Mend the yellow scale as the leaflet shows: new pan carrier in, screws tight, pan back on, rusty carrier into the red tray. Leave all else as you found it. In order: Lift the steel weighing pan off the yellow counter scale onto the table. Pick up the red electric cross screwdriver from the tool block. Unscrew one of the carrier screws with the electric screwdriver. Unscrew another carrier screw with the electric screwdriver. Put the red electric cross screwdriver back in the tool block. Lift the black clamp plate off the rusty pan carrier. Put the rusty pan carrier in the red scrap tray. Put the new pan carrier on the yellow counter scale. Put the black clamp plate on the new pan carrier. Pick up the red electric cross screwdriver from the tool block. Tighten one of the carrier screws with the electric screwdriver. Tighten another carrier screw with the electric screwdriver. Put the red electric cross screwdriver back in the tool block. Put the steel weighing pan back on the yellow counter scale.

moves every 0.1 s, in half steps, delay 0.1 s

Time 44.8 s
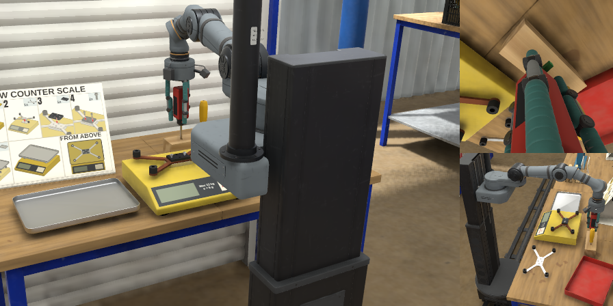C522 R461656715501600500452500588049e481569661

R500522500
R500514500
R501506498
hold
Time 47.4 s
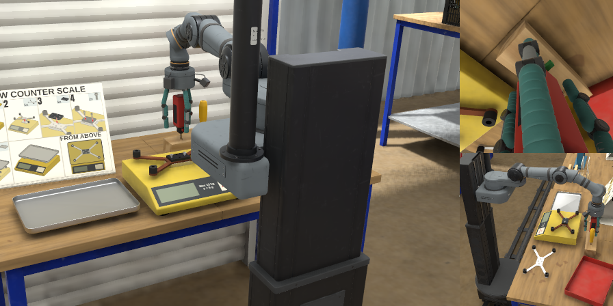C522 R461662715501600501452500588080e481573662

R500436500
R501428498
R501424498
R501426498
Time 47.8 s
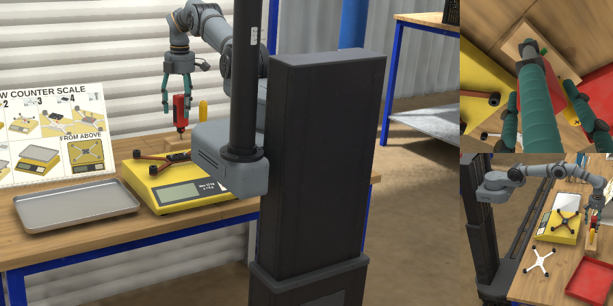C522 R461647715501600501452499588080e482565660

R501426498
R499426497500500500484
R502426488502504501500
R502434473504508501500
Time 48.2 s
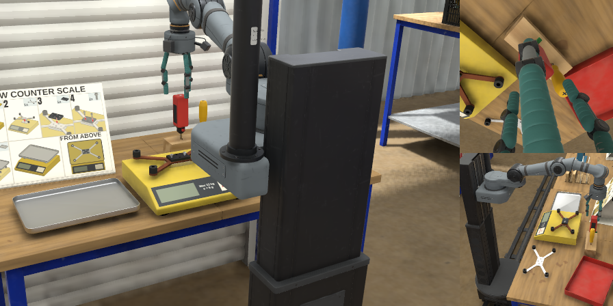C522 R461630715501600502452498588079e483559659

R504468450502514501500e494412444
R504508433500518500500e484428436
R504528424498520499500
R505538414498522499500
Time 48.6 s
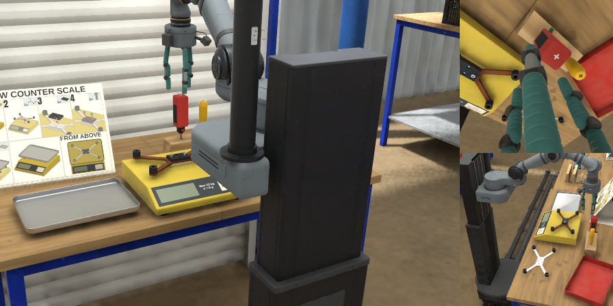C522 R462626703499600504462496593064e482541648

R511544406498526499500
R511546399496528499500
R507546398496526499500
R506550402496526499500
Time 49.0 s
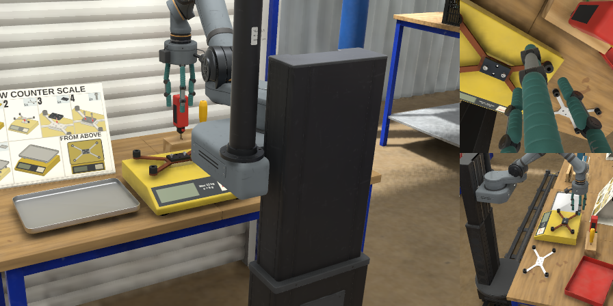C522 R463636683499600503482497598064e480531635

R508552409496526499500
R509558422496522499500
R507562438498516499500
R503554465498508499500
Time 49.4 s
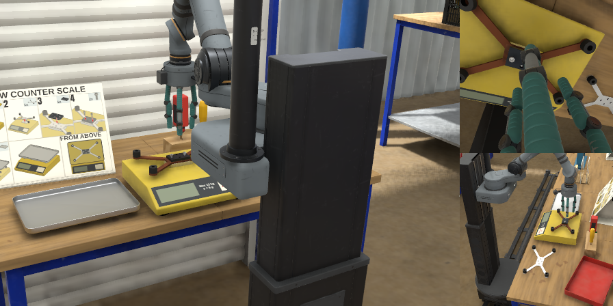C522 R465648664500600502500498600064e477529627

R501538487
R501518496
R500504500500500500500
hold
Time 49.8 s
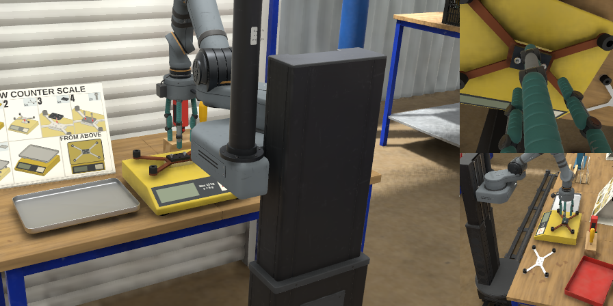C522 R465655661500600501502499600064e476532629

hold
R500514500
R500530500
R500540500
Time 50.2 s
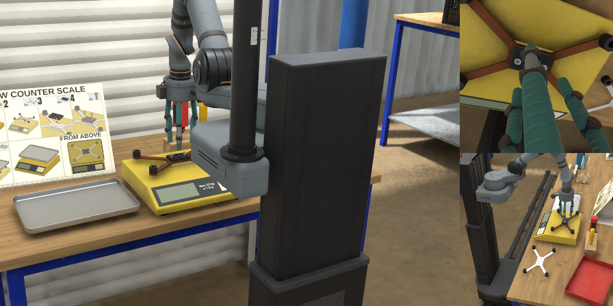C522 R465657661500600501502499600064e475533630

R500544500
R500538500
R500526500
R500512500500500500500
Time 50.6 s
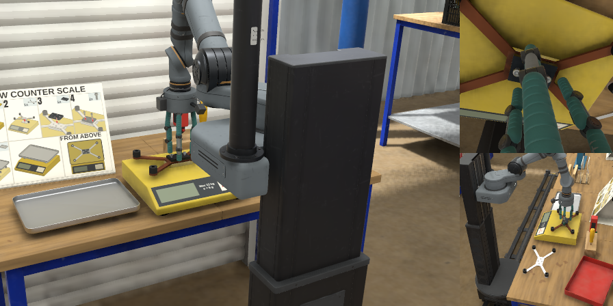C522 R465666661500600501502499600064e473539634

hold
hold
R500500500500500500460
R500500500500500500460
R500500500500500500460
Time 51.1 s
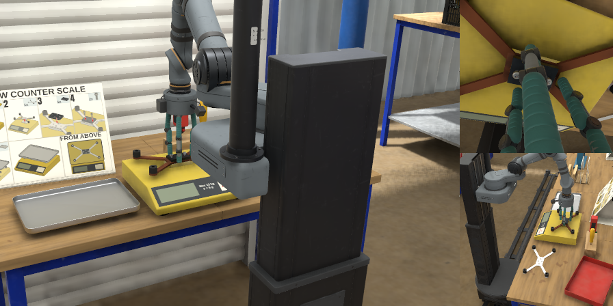C522 R465667661500600501502499600062e473540635

R500500500500500500460
R500500500500500500460
R500500500500500500490
R500500500500500500490
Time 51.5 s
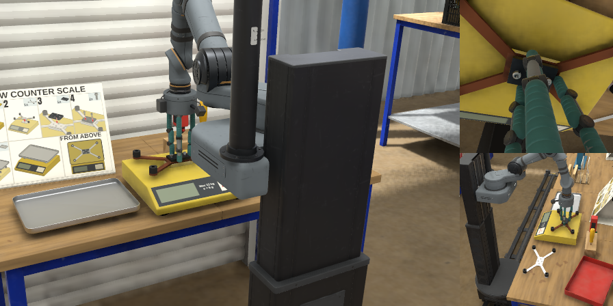C522 R465667661500600501502499600048e473540635

R500496500500500500490
R500492500
R500492500
R500494500
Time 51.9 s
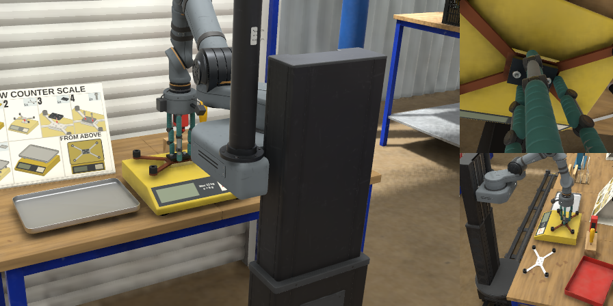C522 R465666661500600501502499600048e473540635

R500494500
hold
R500496500
hold
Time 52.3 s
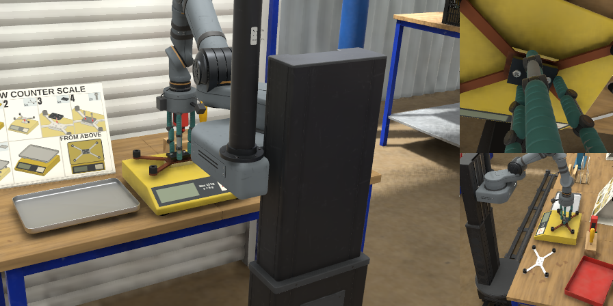C522 R465665661500600501502499600047e474539634

hold
hold
R500488500
R500480500
R501476498
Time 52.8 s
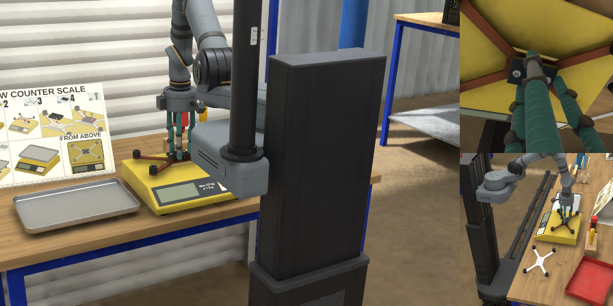C522 R465665661500600501502499600047e474538634

R495476496
R475480486
R451488472
R433500463
